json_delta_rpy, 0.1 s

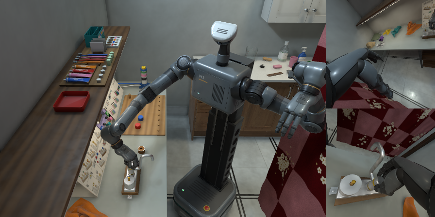R 615 -142 127, 0 0 -100, -21 98 0, 24, tips 17 25 124, 25 66 124, 6 67 124, -13 41 64. L 266 441 545, 0 0 -100, -100 0 0, 96, tips 17 13 122, 29 -106 123, 6 -107 125, -18 -107 121. Base. Camera 1125 593 1158, -58 -56 -60, -69 72 0

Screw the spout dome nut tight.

{"right": {"position": {"x": 0.3, "y": 0.1, "z": -0.5}, "rotation": {"roll": -0.1, "pitch": -0.4, "yaw": -11.0}, "grip": 0.10, "thumb": {"thumb_x": 0.6, "thumb_y": 1.6, "thumb_z": -0.2}, "index": {"index_x": -0.1, "index_y": -2.0, "index_z": 0.3}, "middle": {"middle_x": 0.0, "middle_y": -2.2, "middle_z": -0.4}, "ring": {"ring_x": 0.0, "ring_y": 0.0, "ring_z": -1.2}}}
